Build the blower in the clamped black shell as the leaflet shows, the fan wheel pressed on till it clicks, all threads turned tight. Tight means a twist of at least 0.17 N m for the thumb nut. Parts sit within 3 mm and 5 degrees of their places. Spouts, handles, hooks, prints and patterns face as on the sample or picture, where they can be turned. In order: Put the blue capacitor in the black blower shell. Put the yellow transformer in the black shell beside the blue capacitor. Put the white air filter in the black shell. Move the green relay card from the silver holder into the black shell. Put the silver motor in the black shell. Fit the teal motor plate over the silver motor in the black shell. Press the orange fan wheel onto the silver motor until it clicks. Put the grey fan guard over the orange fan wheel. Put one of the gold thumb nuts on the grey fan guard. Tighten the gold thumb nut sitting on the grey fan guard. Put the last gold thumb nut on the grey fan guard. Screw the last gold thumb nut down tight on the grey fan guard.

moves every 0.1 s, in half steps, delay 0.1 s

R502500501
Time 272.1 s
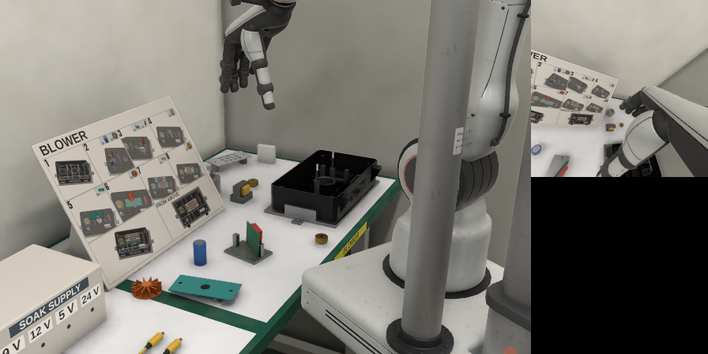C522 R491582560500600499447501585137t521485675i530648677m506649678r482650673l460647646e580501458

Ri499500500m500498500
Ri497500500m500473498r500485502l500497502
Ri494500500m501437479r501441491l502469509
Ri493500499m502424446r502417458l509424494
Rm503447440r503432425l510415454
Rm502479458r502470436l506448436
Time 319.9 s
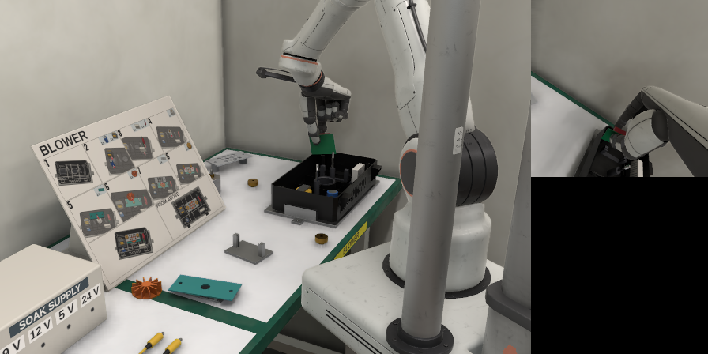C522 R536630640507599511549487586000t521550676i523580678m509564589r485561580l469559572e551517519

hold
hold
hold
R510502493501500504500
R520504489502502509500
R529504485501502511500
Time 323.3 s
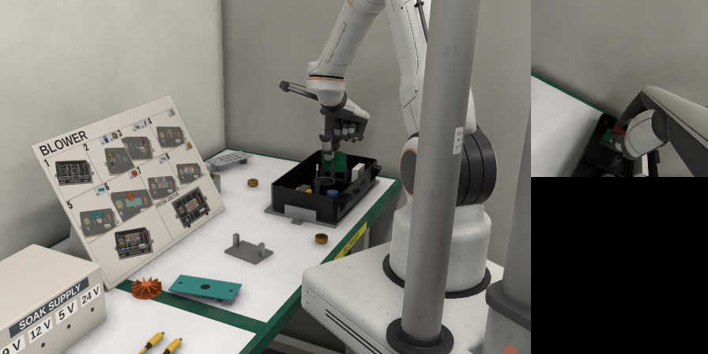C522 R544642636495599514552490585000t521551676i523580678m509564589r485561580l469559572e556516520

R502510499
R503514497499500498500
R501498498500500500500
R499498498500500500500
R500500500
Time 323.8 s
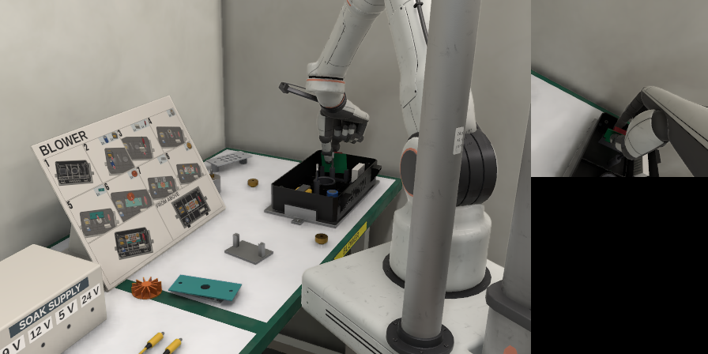C522 R544642636495599514552491585000t521551676i523580678m509564589r485561580l469559572e556516520

hold
hold
hold
R501498498
R501498496
R503496497499500498500
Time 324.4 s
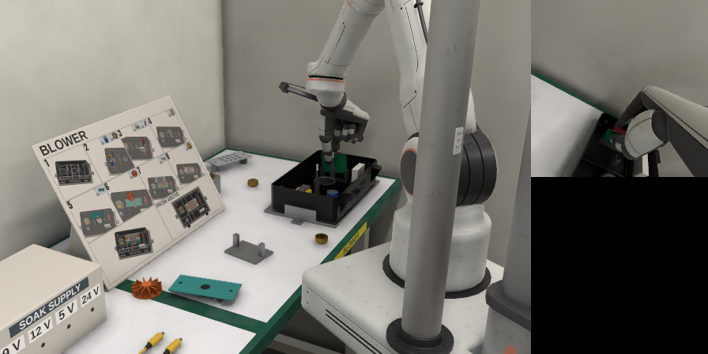C522 R544642636495599514552491585000t521551676i523580678m509564589r485561580l469559572e556516520

R504496495
R503500497497500495500
R503504497496500493500
R501508498496500493500
R501510498498500493500
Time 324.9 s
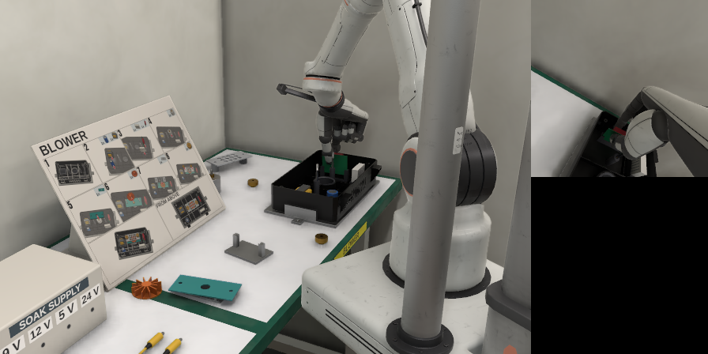C522 R545643635501599511552491585000t522551676i523580678m509564589r485561580l469559572e554517521

R501510498497500495500
R501508498
R501508498t502515495
R501508498
R501506498
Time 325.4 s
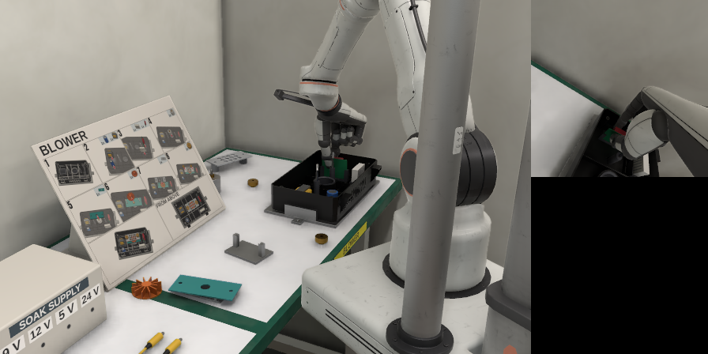C522 R545646635502600510552491585000t522551676i523580678m509564589r485561580l469559572e553519523

hold
hold
Rt501507498i501492498
R501500498t500499500i500499500
Ri500501500
R501496498t500498500i500501499
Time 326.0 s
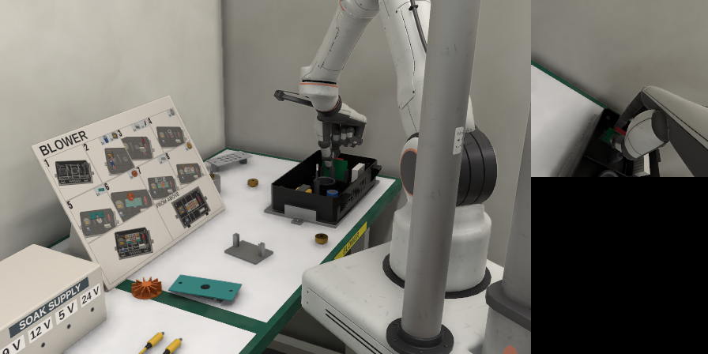C522 R545646635502600510552491585003t521549676i523581678m509564589r485561580l469559572e553519523

R501484498t500498500i500502500
R501468498t500498500i499502500
R501456498t500492500i498511500m500497504r500498505l501498504
R501450498t500486501i499516500m500499505l500498504
R500446500500498500500t500482501i499519500m500499511r501496506l501498508
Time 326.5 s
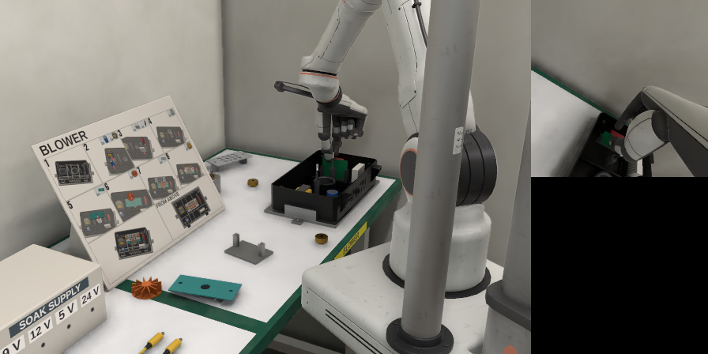C522 R545638635502600510552491585016t521540676i522592678m509562593r486559583l469557576e555516519

R494444500500494500500i500513500m499501507r500499507l501498506
R465454499498478499500t500494500m500500503r500499506l501500504
R435466496496462499500i500502500m500500503r500501505l500500502
R414480495496452499500m500499506r500500503l500500503
R408488493498448501500r500500503
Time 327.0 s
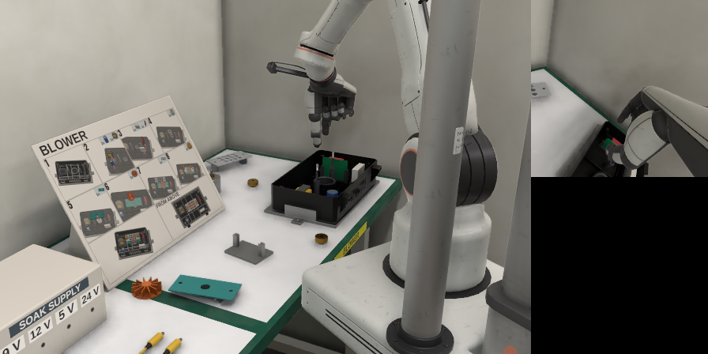C522 R532627635501600508528492596034t521528677i522605678m509562602r486557592l469556583e555512513

R411494490498448501500
R414496488498450501500l501500501
R421500486498454501500
R427504486498458501500
R432504485497462503500
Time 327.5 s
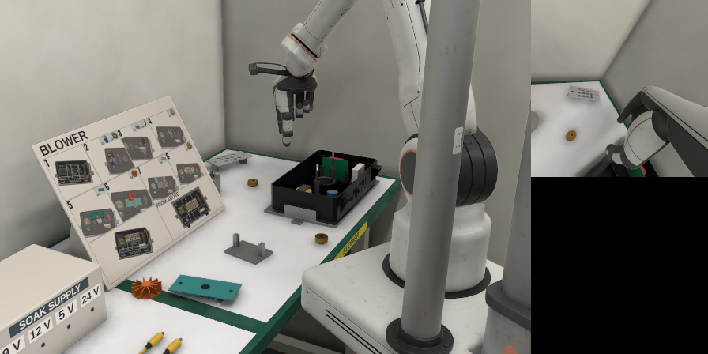C522 R509627632499600505483495598034t521528677i522605678m509562605r486557594l470556585e553513514

R434504484497464503500
R436508482498462501500
R435510480498462501500
R431512479498460501500
R426514473496456499500
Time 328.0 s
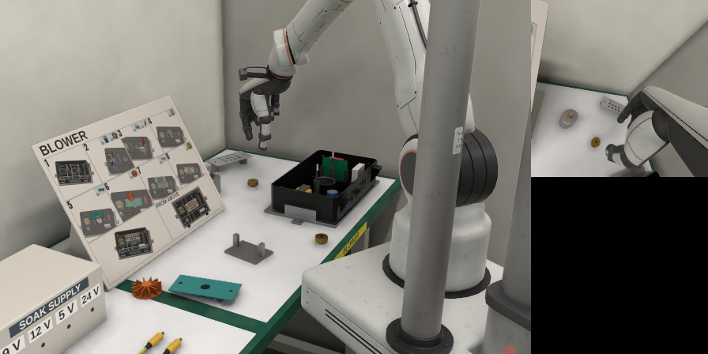C522 R490629627499600502449498586034t521528677i522605678m509562605r486557594l470556585e549516517

R419520469496454499500
R414528466498450501500
R415536462498448501500
R432542469498456501500
R455542477498470501500
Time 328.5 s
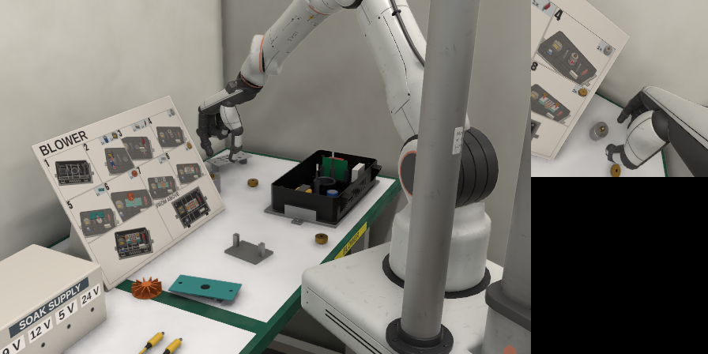C522 R467639618501600500415501552034t521528677i522605678m509562605r486557594l470556585e541524525

R479538486497482503500
R494528492
R502514499499498502500
R502504499
hold
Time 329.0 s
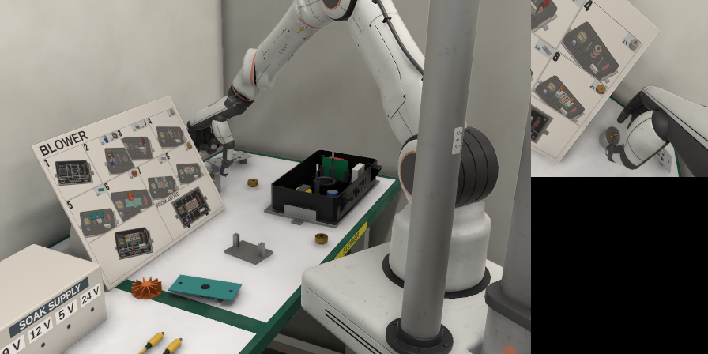C522 R465644617500600499412501547034t521528677i522605678m509562605r486557594l470556585e539528528

hold
R504516501
R504532501
R502534501499502502500
R502524499
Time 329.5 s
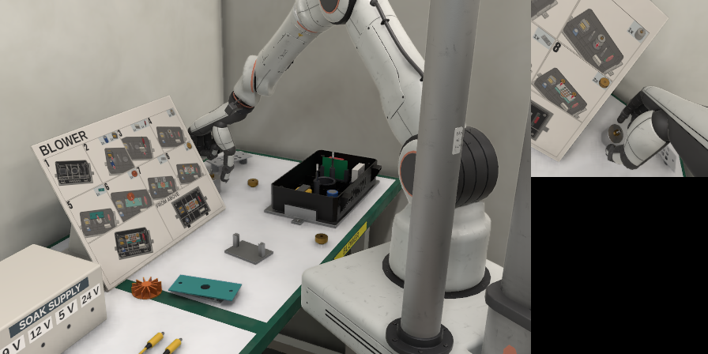C522 R465649617500600498412501547034t521528677i522605678m509562605r486557594l470556585e538530530

R503514497
R502502499
hold
hold
Rt500503500i500497500
Rt500505500i500495500
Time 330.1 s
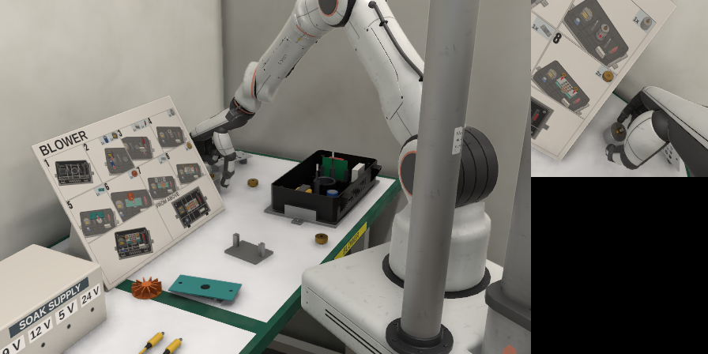C522 R466651617499600499412500548033t521529677i522605678m509562605r486557594l470556585e538531530

Rt500505500
Rt500504500i500495500
Rt500504500i500495500
Rt500504500i500495500
Rt500504500i499500500
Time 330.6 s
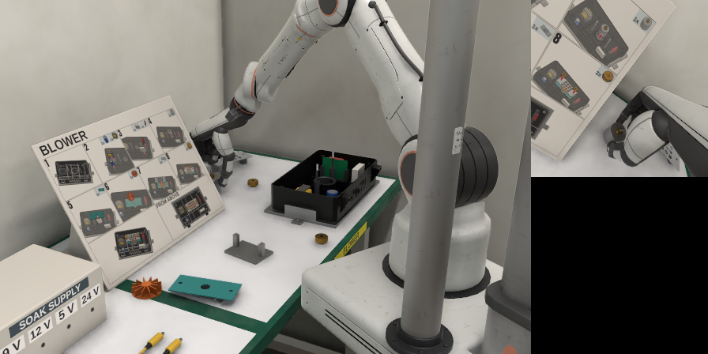C522 R466651617499600499412500548024t521535677i522598678m509562605r486557594l470556585e538531530

Rt500504499i500495499r500500499
Rt501513497i502485497m500500496r500500496l500500497
Rt501522494i503476493l501500496
R501496498t502524494i503475493m500500495r500500496l501501496
R501484498t502525493i503475493m500500495r500500496l501501496
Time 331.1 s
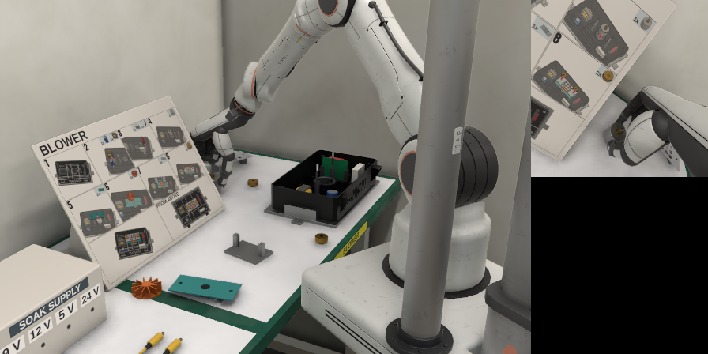C522 R466651617499600499412500548021t522537676i522596678m509562601r486557590l470556581e538531530

R504468499r500500496
R522450504500496500500m500500496r500501496l500501497
R546440507500494500500m500500496r500501496l500501497
R576436509500492500500
R601442510498490499500m500500496r499501496l500501497
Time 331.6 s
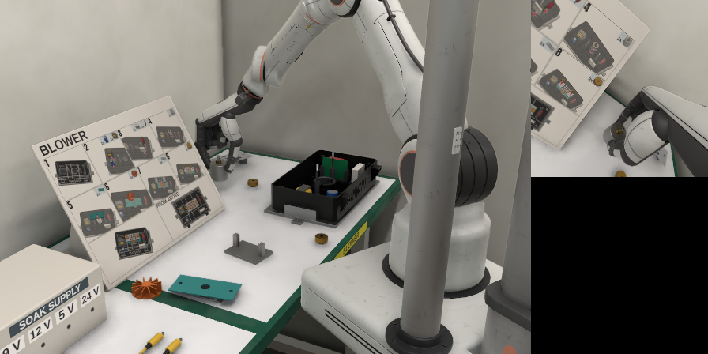C522 R478637619499600499410500543021t522537676i522596678m509562594r486558583l470558576e544525526

R618454508498488499500
R624464503498488499500m500501497r500501497l500501497
R626472496498488499500m500502498r500502498
R625478491498488499500
R624486487497488497500
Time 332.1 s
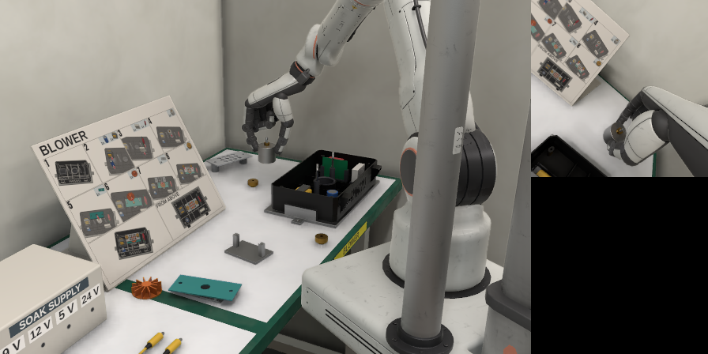C522 R511629618499600500406499533022t522537676i521596678m509564590r486560580l469559572e559518523

R624494481497488497500
R615508476496488499500
R605520473496488499500
R572532481499492498500
R541538488499494498500
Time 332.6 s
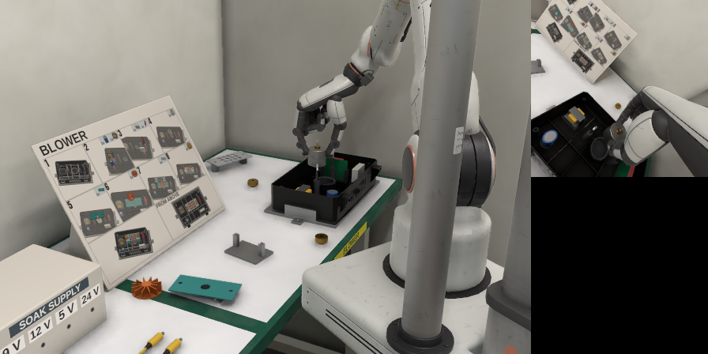C522 R535633613498600499403498524022t522537676i521596678m509564590r486560580l469559572e569517522

R517536492
R505526497
R501512498
hold
hold
